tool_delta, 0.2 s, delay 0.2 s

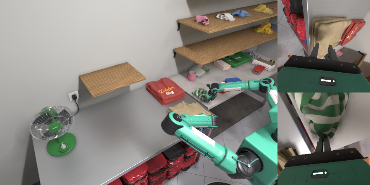R 676 1109 1296, -2 97 25, 94 -7 35, 5. L 468 1002 939, -10 72 69, -39 -67 63, 33. Base. Camera 1974, 0 61 79, 100 -1 0

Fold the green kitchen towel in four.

R502502497500500500495 L500500500 B500500500
